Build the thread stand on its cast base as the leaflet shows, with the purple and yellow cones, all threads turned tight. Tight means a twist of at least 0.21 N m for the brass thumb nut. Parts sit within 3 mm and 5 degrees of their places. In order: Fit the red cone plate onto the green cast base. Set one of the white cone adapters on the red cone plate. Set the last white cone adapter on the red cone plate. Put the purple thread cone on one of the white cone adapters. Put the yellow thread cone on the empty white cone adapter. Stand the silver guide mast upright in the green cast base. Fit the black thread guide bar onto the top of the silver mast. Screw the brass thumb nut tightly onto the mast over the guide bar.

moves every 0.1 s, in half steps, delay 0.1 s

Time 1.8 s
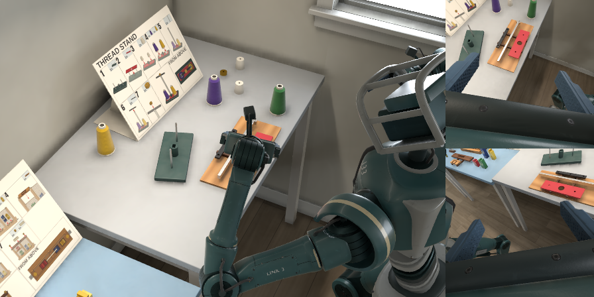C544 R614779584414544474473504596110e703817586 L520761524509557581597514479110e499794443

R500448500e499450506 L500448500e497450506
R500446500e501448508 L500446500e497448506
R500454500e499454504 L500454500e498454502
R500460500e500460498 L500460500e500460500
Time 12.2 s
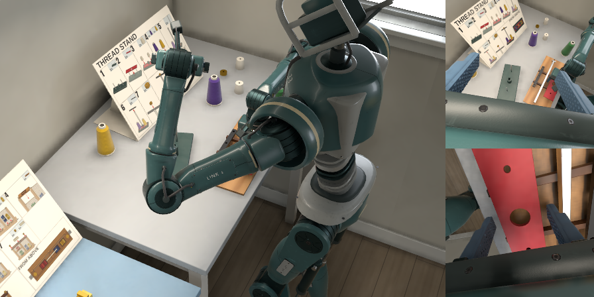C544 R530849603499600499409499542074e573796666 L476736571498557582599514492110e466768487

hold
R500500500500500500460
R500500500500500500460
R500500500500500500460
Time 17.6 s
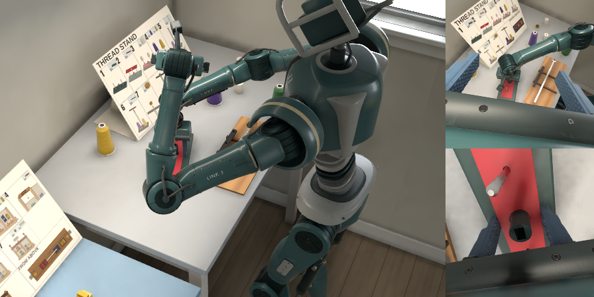C544 R465850603500600500400500510061e534782632 L476736571498557582599514492110e466768487

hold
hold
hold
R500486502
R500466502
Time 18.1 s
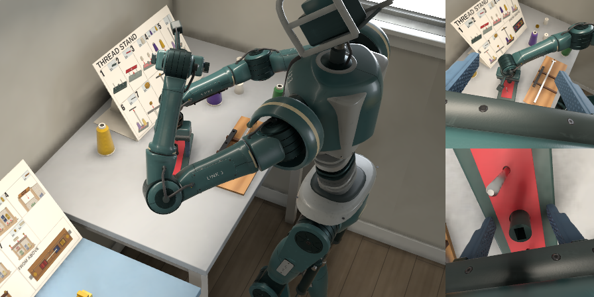C544 R465850603499600500400499510074e534782632 L476736571498557582599514492110e466768487

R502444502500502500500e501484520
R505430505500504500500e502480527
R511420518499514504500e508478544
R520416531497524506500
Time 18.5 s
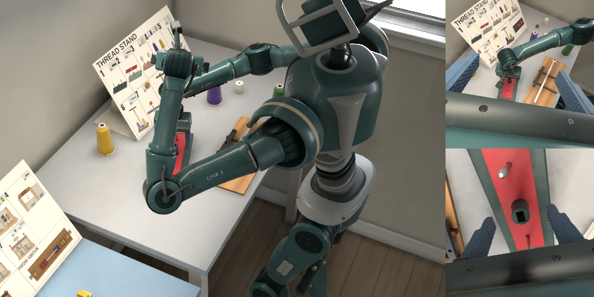C544 R466840604499600500401499511074e534779636 L476736571498557582599514492110e466768487

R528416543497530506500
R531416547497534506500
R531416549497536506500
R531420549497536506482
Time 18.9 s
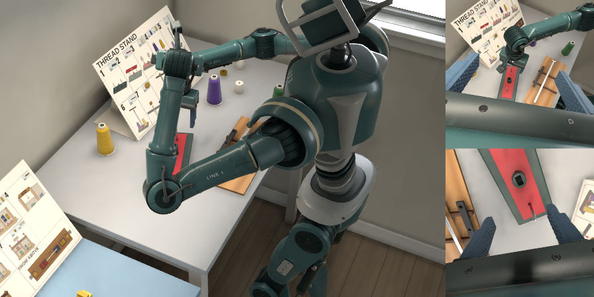C544 R471821612494600499405495532074e539774650 L476736571498557582599514492110e466768487

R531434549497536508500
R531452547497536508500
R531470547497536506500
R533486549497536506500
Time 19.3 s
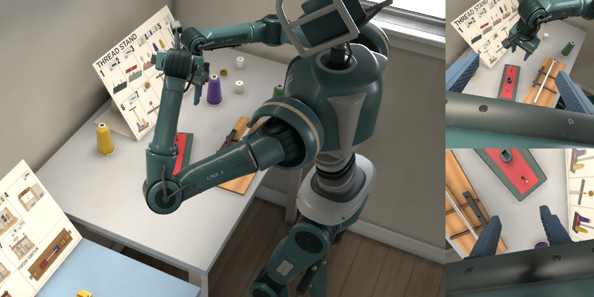C544 R478807623488599498418491556056e547770661 L476736571498557582599514492110e466768487

R533504549497536508500
R533516549497536508500e552526532
R533524549497536506500
R533524551499536506500
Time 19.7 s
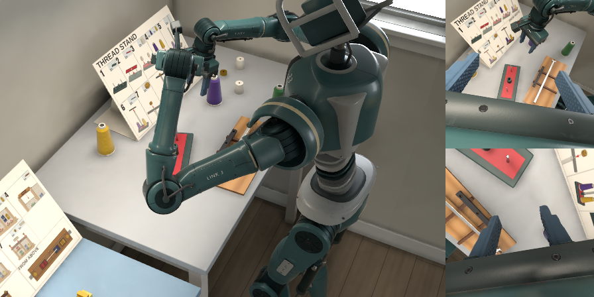C544 R484806633482598500436489576056e557773669 L476736571498557582599514492110e466768487

R533524551499536508500
R533524549497536508500
R535524550497536508500
R535524552497536508500
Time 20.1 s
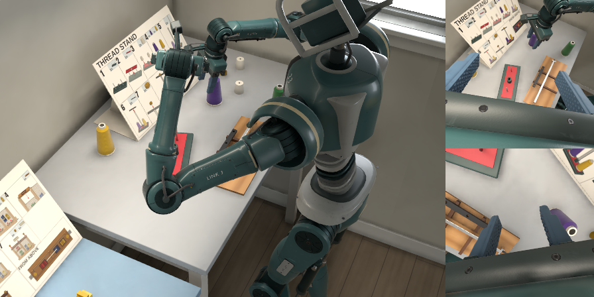C544 R491811644478597503460488591056e569777675 L476736571498557582599514492110e466768487

R533524551497536508500
R533524551499536508500
R535524550499536506500
R535522550497536508500
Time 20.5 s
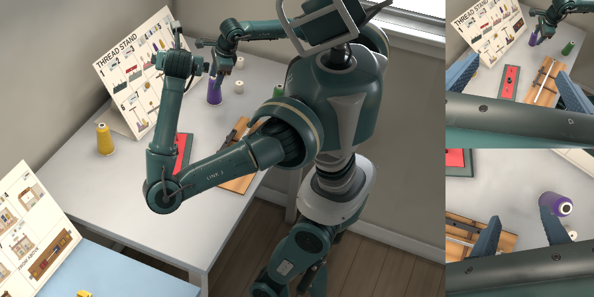C544 R498817656473596508487488598056e581780679 L476736571498557582599514492110e466768487

R535522552497536508500
R535524552499536508500
R535524552499536508500
R535524552497536508500
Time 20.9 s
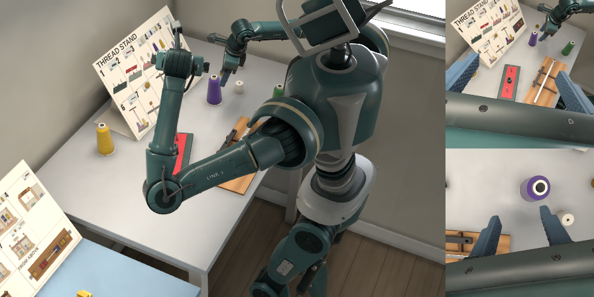C544 R506822667471595513514490598056e593781681 L476736571498557582599514492110e466768487

R535524550497536508500
R535524552497536508500
R535522552497536508500
R535524552499536506500
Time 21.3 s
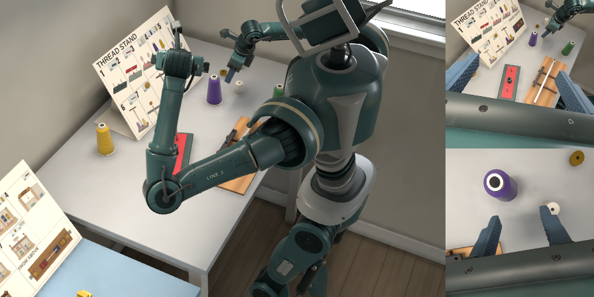C544 R513827678470593519541495591056e603781681 L476736571498557582599514492110e466768487

R535530550499536506500
R532536545499532506500
R524536532499522506500
R512532516499512504500
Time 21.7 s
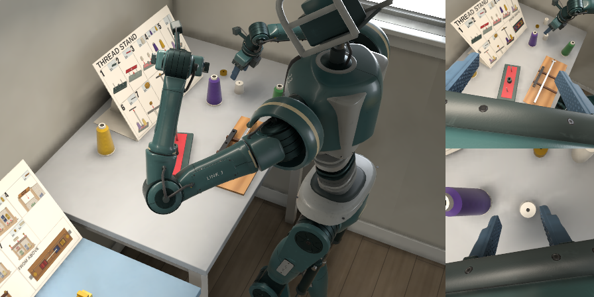C544 R520833689471592525563499577056e611781681 L476736571498557582599514492110e466768487

R503520505
hold
hold
hold
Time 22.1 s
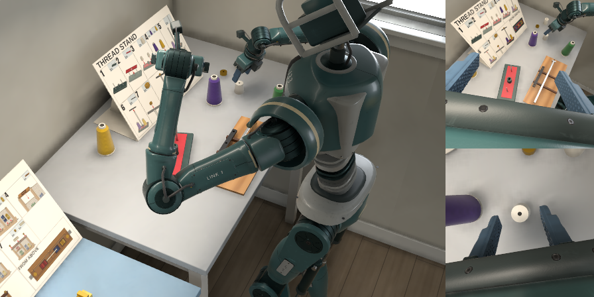C544 R522838691471592526567500574056e613782680 L476736571498557582599514492110e466768487

hold
R498514500
R496528497
R498542498
R498548500
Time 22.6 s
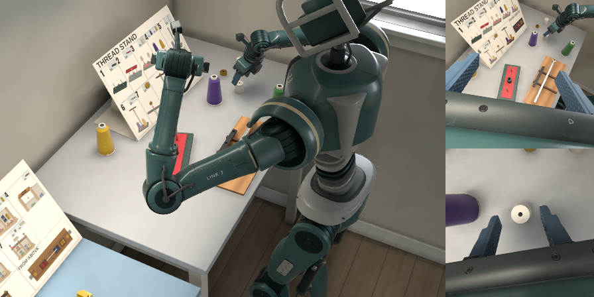C544 R521841690471592526567500574056e612784680 L476736571498557582599514492110e466768487

R500542500
R500530498
R500518500
R500512500
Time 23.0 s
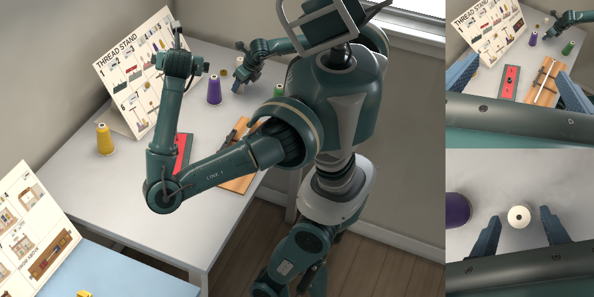C544 R521850690471592526567500574056e611787678 L476736571498557582599514492110e466768487

R500506500
hold
hold
R500500500500500500460
R500500500500500500460
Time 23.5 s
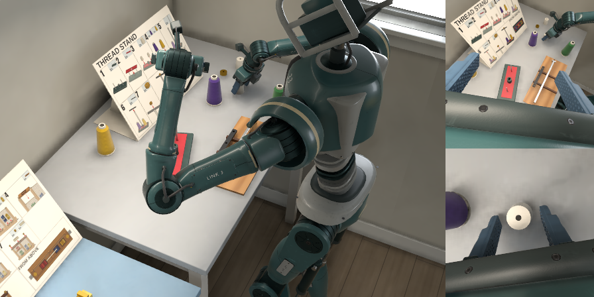C544 R521851690471592526567500574056e611788678 L476736571498557582599514492110e466768487

R500500500500500500460
R500500500500500500460
R500500500500500500467
hold
